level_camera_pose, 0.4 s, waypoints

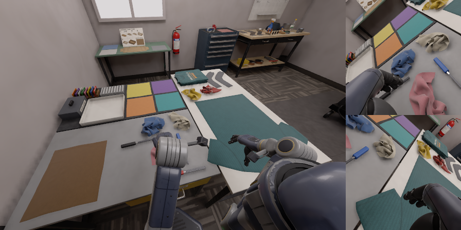R 313 530 275, 0 100 0, -26 0 96, 96, tips 15 -12 123, 21 105 124, 4 106 125, -13 106 122, -28 104 102. L -19 468 249, 0 100 0, 26 0 -97, 96, tips 15 12 123, 21 -105 124, 4 -106 125, -13 -107 122, -28 -104 102. Base. Head -15 45. Camera 1479, 0 71 70, 100 0 0
R578632319500600500474500596096t500500500i500500500m500500500r500500500l500500500 L495617312500600500526500403096t500500500i500500500m500500500r500500500l500500500 B500500500 E500500

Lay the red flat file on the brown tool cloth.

R573634322500600500461500592065t500520501i500480501m500480500r500479500l501486506 L497620312500600500526500403064t500480501i500520501m500521500r500521500l501514506
